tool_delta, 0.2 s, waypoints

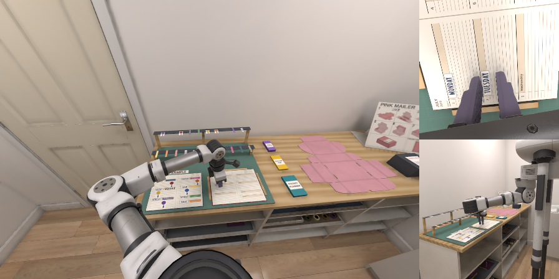R 49 602 407, 12 99 -1, 21 -3 -98, 19. Base. Camera 1484, 0 63 78, 100 0 0

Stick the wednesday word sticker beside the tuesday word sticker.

R515407452513508416500 B500500500
